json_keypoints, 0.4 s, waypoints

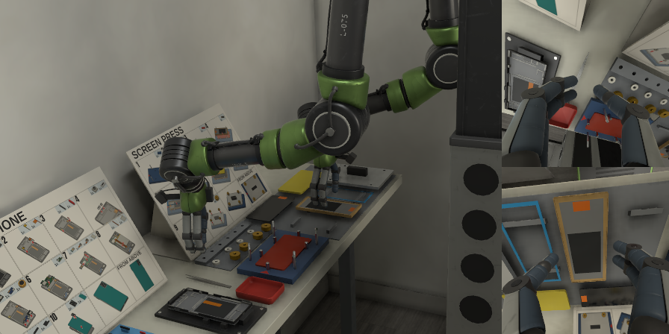R 336 -213 853, 0 0 -100, 0 100 0, 81, tips 0 -49 146, 12 48 147, -12 49 147. L 466 207 893, 0 0 -100, 31 -95 0, 23, tips 0 21 146, 12 -20 147, -12 -20 147. Base. Camera -354 1346 1599, 47 -80 -36, -87 -48 -8
{"right": {"points": [336.6, -213.5, 972.6, 336.5, -263.7, 852.5, 336.5, -163.0, 852.7], "thumb": [0.0, -49.3, 145.8], "index": [11.5, 48.4, 147.0], "middle": [-11.5, 48.5, 146.7]}, "left": {"points": [465.5, 207.3, 1013.2, 472.2, 186.5, 893.3, 458.9, 227.6, 893.2], "thumb": [0.0, 20.6, 145.6], "index": [11.5, -19.7, 146.9], "middle": [-11.5, -19.6, 146.6]}, "base": [0.0, 0.0, 0.000]}

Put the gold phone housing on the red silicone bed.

{"right": {"points": [335.5, -213.1, 943.8, 335.2, -263.7, 823.8, 336.3, -162.5, 823.8], "thumb": [0.0, -48.8, 145.8], "index": [11.5, 48.1, 147.0], "middle": [-11.5, 48.3, 146.7]}, "left": {"points": [465.1, 207.4, 1013.3, 471.8, 186.9, 893.4, 458.7, 227.3, 893.3], "thumb": [0.0, 19.8, 145.5], "index": [11.5, -19.5, 146.8], "middle": [-11.5, -19.8, 146.6]}, "base": [-0.2, 0.0, 0.000]}
